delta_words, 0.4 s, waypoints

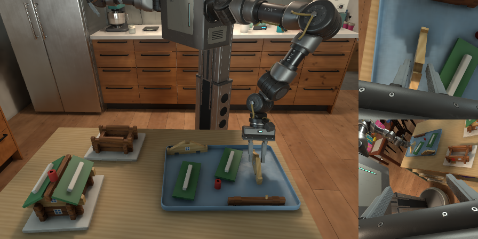R -327 118 1239, 58 59 -55, -81 38 -45, 110. L 277 591 707, -4 91 -41, -99 0 10, 33. Base. Camera 639, -1 51 86, 100 2 0

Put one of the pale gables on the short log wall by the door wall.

R right 0 L near 1 close 33 B500500500
